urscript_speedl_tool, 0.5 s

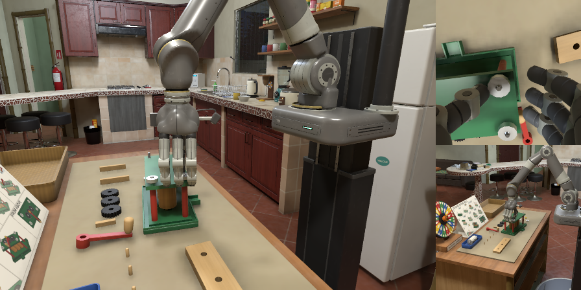R -94 250 647, 0 100 0, 8 0 -100, 47, tips 0 -37 176, 30 32 178, 0 33 178, -30 32 178. Base. Camera 412, 0 26 96, 100 0 0

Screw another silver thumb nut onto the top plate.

speedl(in_tool([0.010, -0.006, 0.000, 0.00, 0.00, 0.00]), a=5)
rq_move(180)
set_thumb([0.000, 0.005, 0.000])
set_index([0.000, 0.000, 0.000])
set_middle([0.000, 0.000, 0.000])
set_ring([0.000, 0.000, 0.000])
set_base([0.000, 0.000, 0.000])
